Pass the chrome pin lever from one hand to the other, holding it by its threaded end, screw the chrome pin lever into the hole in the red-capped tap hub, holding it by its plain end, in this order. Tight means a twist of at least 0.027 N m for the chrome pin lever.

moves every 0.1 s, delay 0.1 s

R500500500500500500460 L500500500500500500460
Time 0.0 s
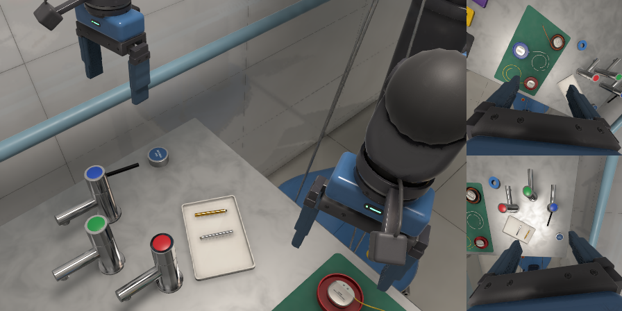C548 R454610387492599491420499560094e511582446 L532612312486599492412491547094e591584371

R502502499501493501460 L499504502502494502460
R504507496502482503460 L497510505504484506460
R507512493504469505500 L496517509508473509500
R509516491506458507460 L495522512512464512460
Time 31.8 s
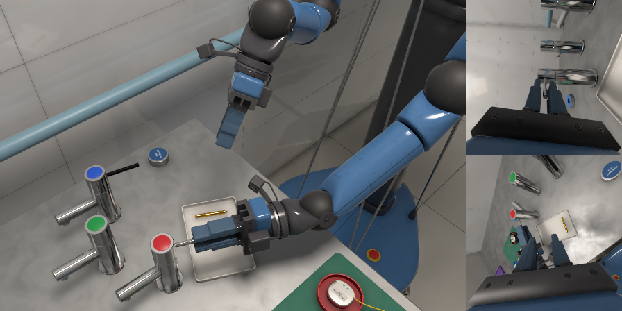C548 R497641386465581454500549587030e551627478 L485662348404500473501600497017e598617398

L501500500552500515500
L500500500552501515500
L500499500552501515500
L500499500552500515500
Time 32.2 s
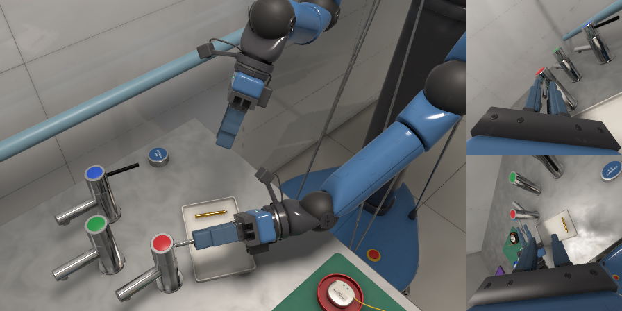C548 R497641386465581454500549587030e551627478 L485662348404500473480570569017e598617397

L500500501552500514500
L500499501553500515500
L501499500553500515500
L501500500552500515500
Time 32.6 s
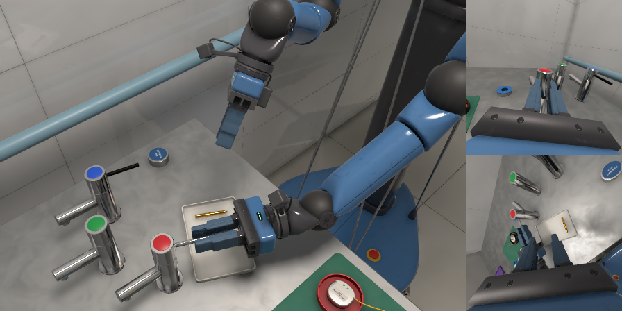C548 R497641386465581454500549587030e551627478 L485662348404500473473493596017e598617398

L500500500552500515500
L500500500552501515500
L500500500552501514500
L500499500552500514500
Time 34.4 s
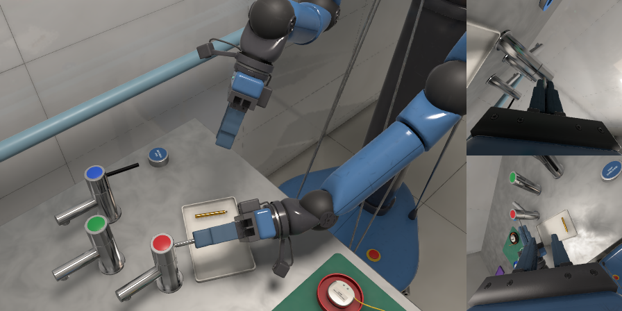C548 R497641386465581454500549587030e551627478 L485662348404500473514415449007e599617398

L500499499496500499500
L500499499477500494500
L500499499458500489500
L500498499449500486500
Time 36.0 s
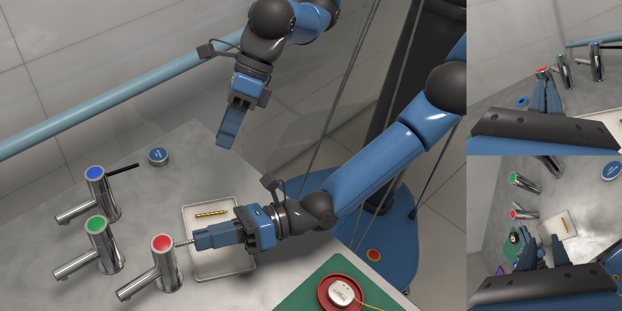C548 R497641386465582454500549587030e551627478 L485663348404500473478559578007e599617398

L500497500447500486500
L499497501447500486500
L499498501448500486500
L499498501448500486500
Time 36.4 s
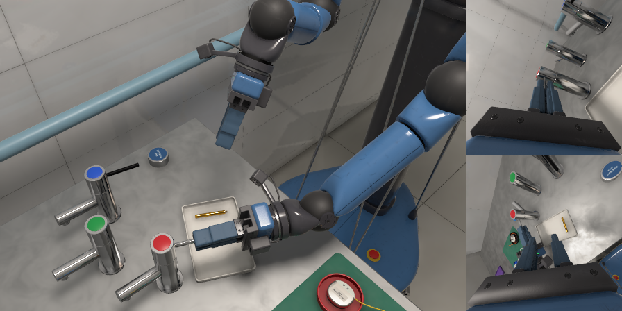C548 R497641386465581454500549587030e551627478 L485662348404500472497599510007e598617398

L499498501447500485500
L499498501447500485500
L499499501451500487500
L499499500470500492500
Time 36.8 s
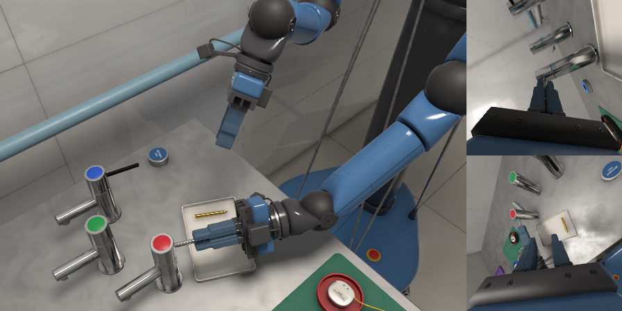C548 R497641386465581454500549587030e551627478 L485662348404500472518575436007e599617398

hold
L499499500499500500500
hold
L500500500500500500500
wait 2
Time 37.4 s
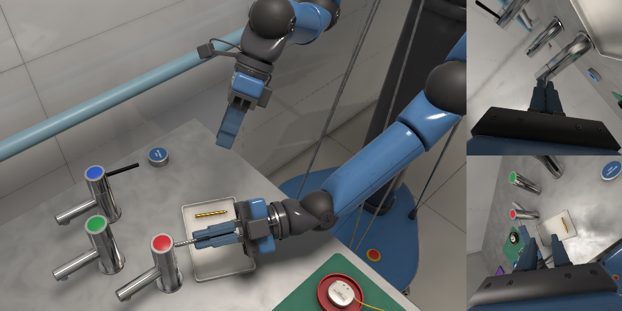C548 R497641386465581454500549587030e551627478 L485662348404500473522561424007e598617398

hold
L500500500500500500500
hold
hold
hold
L500500500500500500510
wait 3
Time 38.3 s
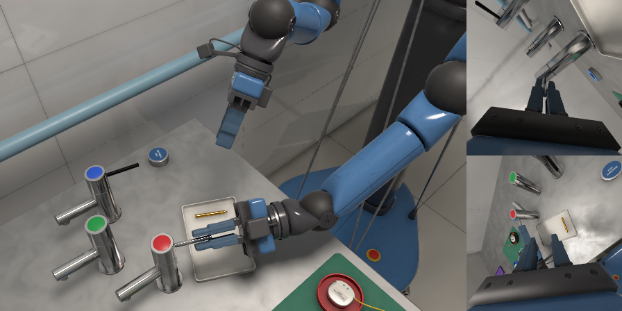C548 R497641386465581454500549587030e551627478 L485662348404500473522561423017e598617397

L501500501501500500500
L500500501515500504500
L500500501536500511500
L499499500549500514500
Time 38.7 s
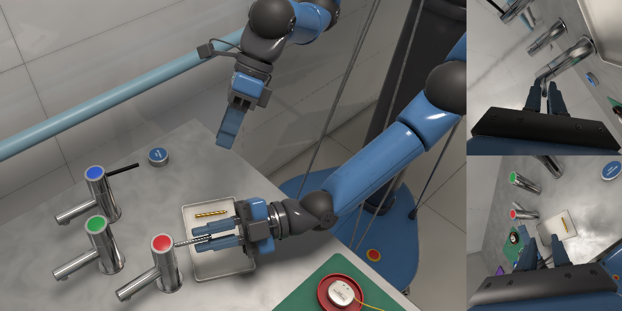C548 R497641386465581454500549587030e551627478 L485662348404500473518574435017e598617398

L500500500552501515500
L500499500552500515500
L500499500552500514500
L500499501552500515500
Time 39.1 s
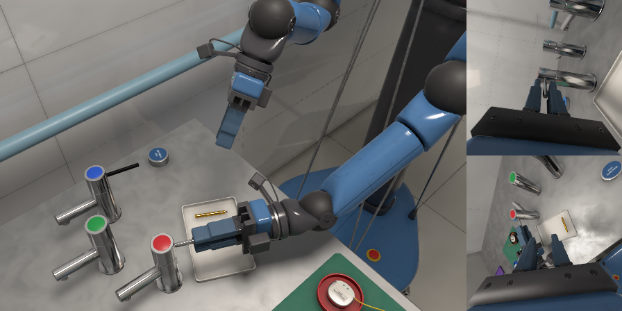C548 R497641386465581454500549587030e551627478 L484662348404500473497600509017e598617397

L501500500552500515500
L500500500552501515500
L500500500552500515500
L500500500552500515500
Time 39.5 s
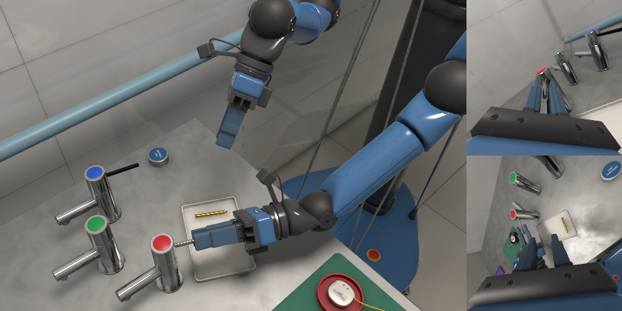C548 R497641387465581454500549587030e551627478 L485662348404500473478560577017e598617397

L500499500553500515500
L500499500553500515500
L500500501552501515500
L500500500552501515500
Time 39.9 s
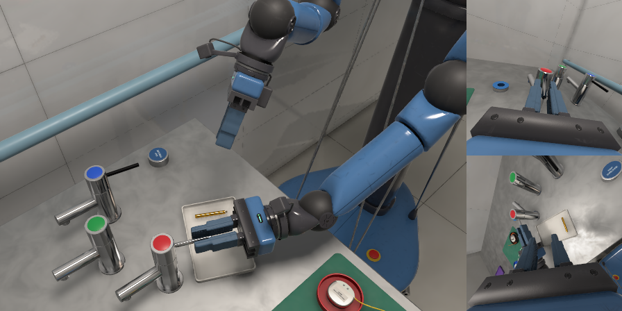C548 R497641386465581454500549587030e551627478 L485662348404500473473480594017e598617397

L500499499552500514500
L500499500552500514500
L500499501552500515500
L500500500552500515500
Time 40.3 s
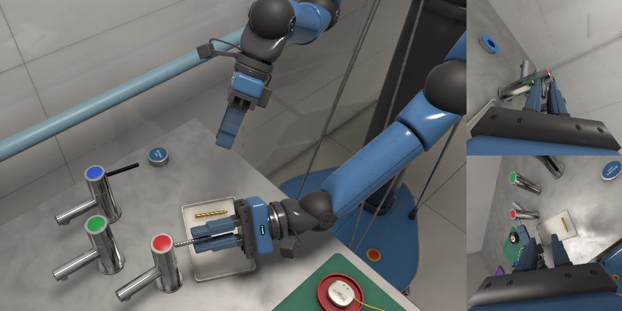C548 R497641386465581454500549587030e551627478 L484662348404500473486414550017e598617397

L500500500552500515500
L500500500553500515500
L500500500552501514500
L500499500538501510500
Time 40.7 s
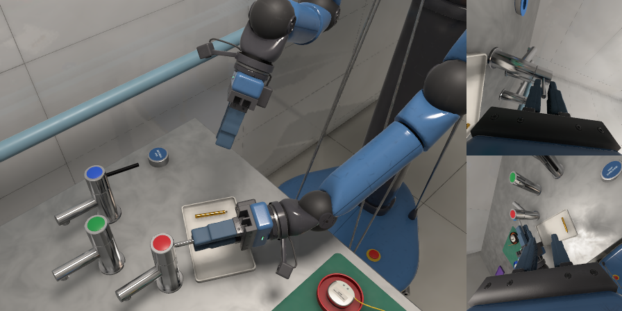C548 R497641386465581454500549587030e551627478 L484662348404500473508404472017e598617397

L500499500517500505500
hold
hold
L500500500500500500483
hold
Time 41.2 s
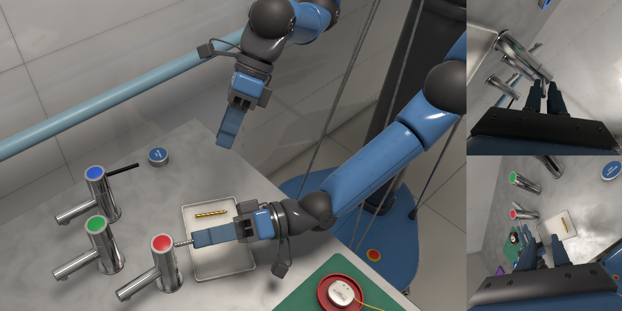C548 R497641386465581454500549587030e551627478 L484662348404500473515415449017e598617397

hold
hold
hold
L500498500486500496500
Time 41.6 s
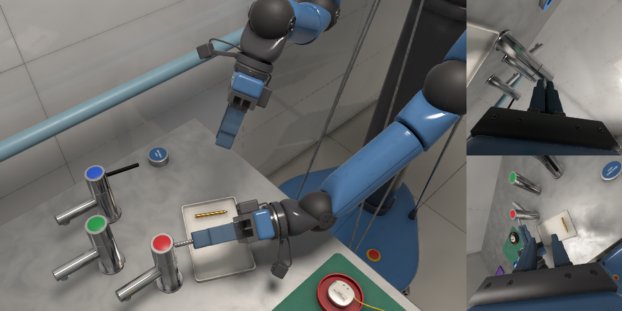C548 R497641387465581454500549587030e551627478 L484662348404500473515415449007e598617397

L500498500464500490500
L500498500451500487500
L500498500448500486500
L500498500447500486500
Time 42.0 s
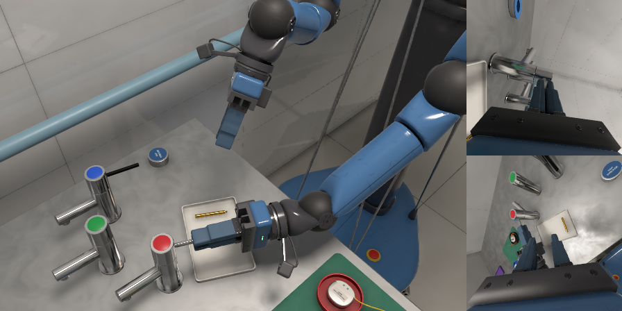C548 R497641386465581454500549587030e551627478 L484662348404500473499400502007e598617397

L500498500447500486500
L500498500448500486500
L500498500448500486500
L500498500448500486500
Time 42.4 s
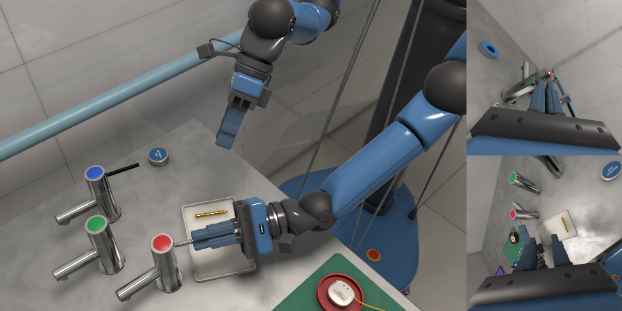C548 R497641386465581454500549587030e551627478 L484662348404501473479435573007e598617397

L500498500447500486500
L500497500447500486500
L500497500448500486500
L500497500447500486500
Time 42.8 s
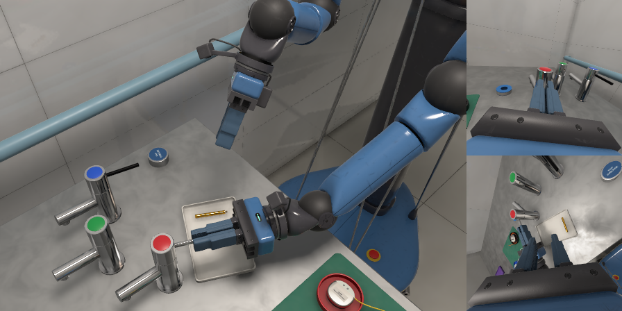C548 R497641386465582454500549587030e551627478 L484663348404501473473513595007e598617397

L500498500447500486500
L500498500448500486500
L500498500448500486500
L500498500448501486500
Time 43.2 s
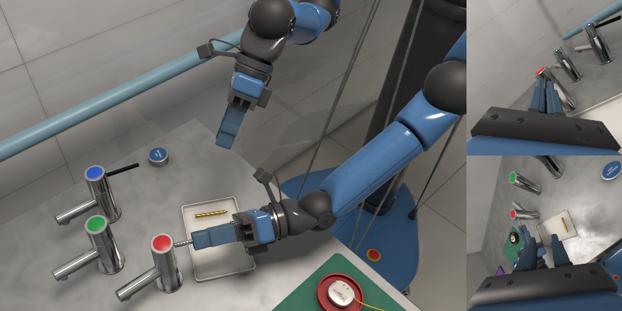C548 R497641386465581454500549587030e551627478 L484662348404500472485582555007e598617397

L500498500447501486500
L500498501447500486500
L500498500447500486500
L500498500447500486500
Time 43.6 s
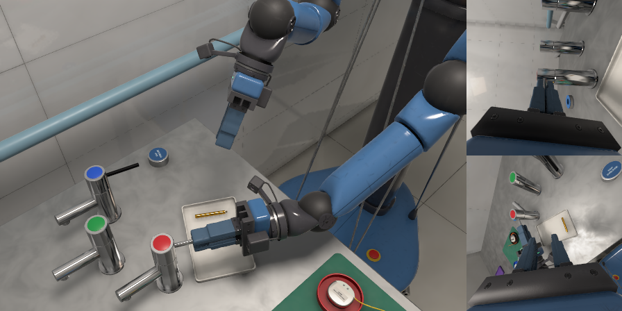C548 R497641386465581454500549587030e551627478 L484662348404500473506597478007e597617397

L500498500448499486500
L500498501462499489500
L500499501483500495500
hold
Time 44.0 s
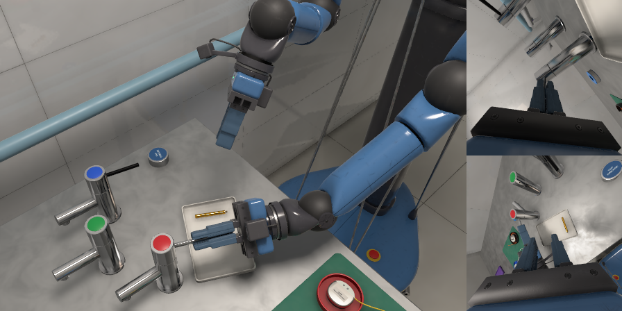C548 R497641386465581454500549587030e551627478 L484662347404500472522563425007e598617397

hold
L500500501500500500533
hold
hold
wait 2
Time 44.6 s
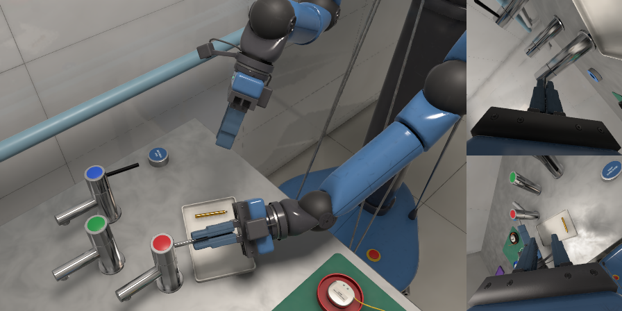C548 R497641386465581454500549587030e551627478 L484662348404500472522561424012e598617397

hold
L500500500
hold
L502499500
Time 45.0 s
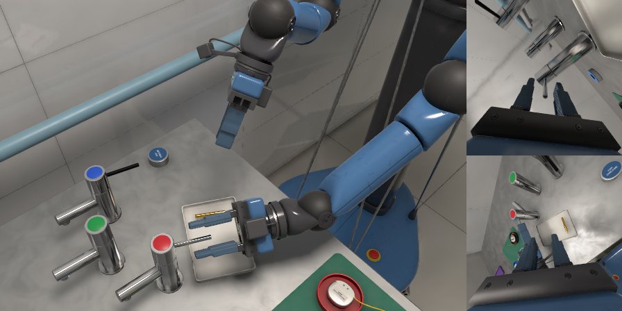C548 R497641387465581454500549587030e551627478 L484662348404500472522561424040e597617397

L509499502
L517500505
L524498507
L529495508
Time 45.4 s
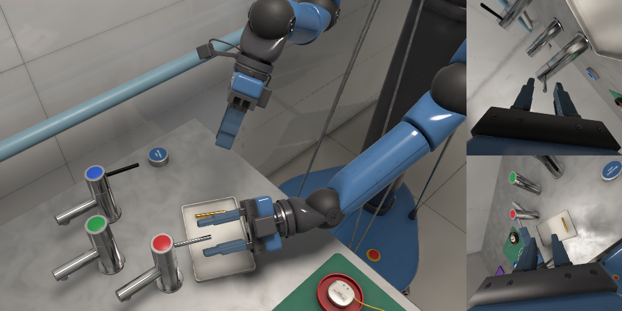C548 R497641386465582454500549587030e551627478 L489662349404500473522562424040e603620400

L531493509
L529490509
L524488507
L519488505
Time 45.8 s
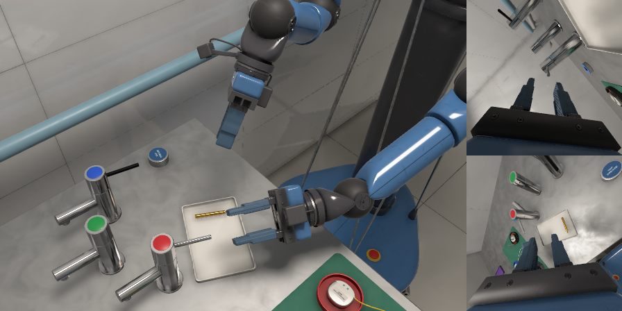C548 R497641386465581454500549587030e551627478 L502658353404501472522561424040e619626408

L512490503
L507492502
hold
L501498500
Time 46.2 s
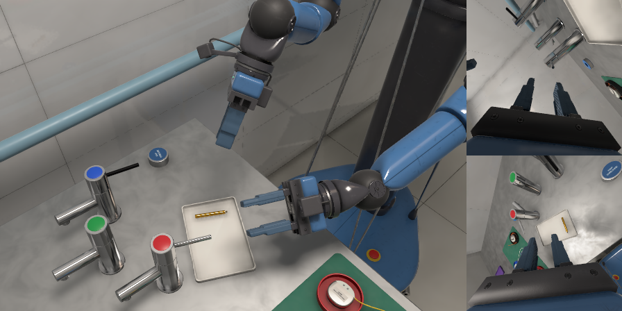C548 R497641386465581454500549587030e551627478 L507655354404500472522561424040e626628413

hold
L500500500
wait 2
L500500500
L500501500
hold
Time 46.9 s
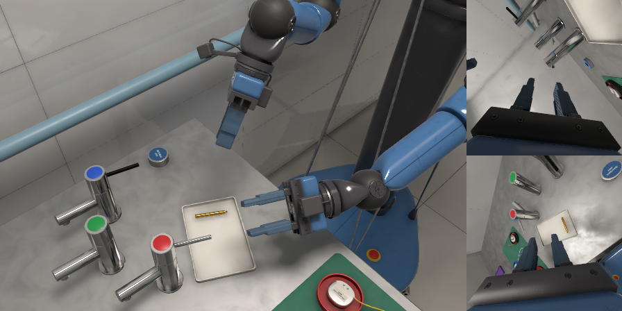C548 R497641386465581454500549587030e551627478 L507655354404500472522561424040e626628413

hold
hold
hold
hold
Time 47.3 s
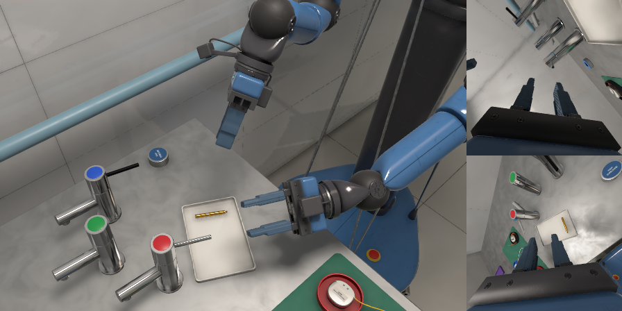C548 R497641386465581454500549587030e551627478 L507655354404500472522561424040e626628413

hold
hold
hold
hold
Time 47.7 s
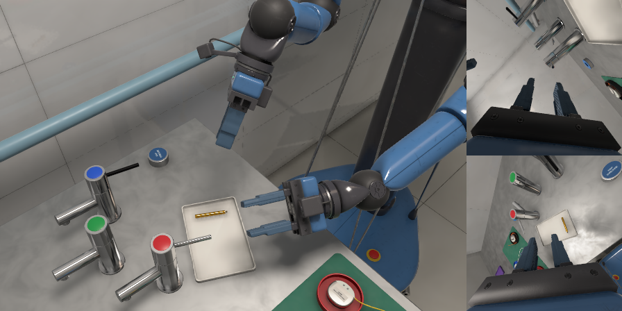C548 R497641386465581454500549587030e551627478 L507655354404500472522561424040e626628413

done
